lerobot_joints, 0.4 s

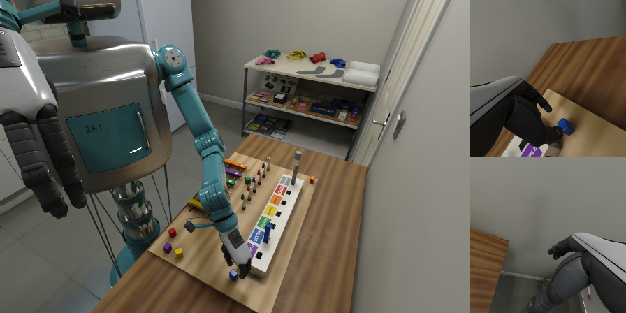R joints 106 12 -54 67 55 -106 42, 564 -100 555, 0 0 -100, 100 0 0, 96, tips 15 -12 123, 21 106 124, 4 106 125. L joints 35 11 -34 78 3 -70 40, 568 152 70, 0 0 -100, -99 -12 0, 18, tips 15 -24 124, 15 -70 126, 7 -43 74. Torso joints 443. Base. Camera 840 -67 732, -64 47 -61, 58 82 3
{"right_j1.pos": 106.0, "right_j2.pos": 11.9, "right_j3.pos": -53.9, "right_j4.pos": 66.5, "right_j5.pos": 55.4, "right_j6.pos": -106.2, "right_j7.pos": 42.1, "right_grip.pos": 100, "right_thumb_x.pos": 15.0, "right_thumb_y.pos": -12.0, "right_thumb_z.pos": 123.1, "right_index_x.pos": 21.2, "right_index_y.pos": 105.6, "right_index_z.pos": 124.3, "right_middle_x.pos": 4.0, "right_middle_y.pos": 106.3, "right_middle_z.pos": 125.3, "left_j1.pos": 34.8, "left_j2.pos": 11.3, "left_j3.pos": -34.1, "left_j4.pos": 78.0, "left_j5.pos": 3.3, "left_j6.pos": -70.2, "left_j7.pos": 39.6, "left_grip.pos": 19, "left_thumb_x.pos": 15.1, "left_thumb_y.pos": -23.5, "left_thumb_z.pos": 124.2, "left_index_x.pos": 15.4, "left_index_y.pos": -70.0, "left_index_z.pos": 125.6, "left_middle_x.pos": 6.6, "left_middle_y.pos": -43.3, "left_middle_z.pos": 73.7, "t1.pos": 442.5, "forward.pos": 0.0, "left.pos": 0.0, "turn_left.pos": 0.0}

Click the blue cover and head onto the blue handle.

{"right_j1.pos": 105.9, "right_j2.pos": 12.0, "right_j3.pos": -53.9, "right_j4.pos": 66.7, "right_j5.pos": 55.4, "right_j6.pos": -106.2, "right_j7.pos": 42.2, "right_grip.pos": 100, "right_thumb_x.pos": 15.0, "right_thumb_y.pos": -12.0, "right_thumb_z.pos": 123.1, "right_index_x.pos": 21.2, "right_index_y.pos": 105.6, "right_index_z.pos": 124.3, "right_middle_x.pos": 4.0, "right_middle_y.pos": 106.3, "right_middle_z.pos": 125.3, "left_j1.pos": 34.6, "left_j2.pos": 11.8, "left_j3.pos": -35.3, "left_j4.pos": 78.3, "left_j5.pos": 3.6, "left_j6.pos": -70.5, "left_j7.pos": 41.2, "left_grip.pos": 19, "left_thumb_x.pos": 15.2, "left_thumb_y.pos": -23.4, "left_thumb_z.pos": 124.2, "left_index_x.pos": 15.3, "left_index_y.pos": -69.8, "left_index_z.pos": 125.6, "left_middle_x.pos": 6.6, "left_middle_y.pos": -43.4, "left_middle_z.pos": 73.9, "t1.pos": 442.8, "forward.pos": -0.1, "left.pos": -0.3, "turn_left.pos": 0.0}
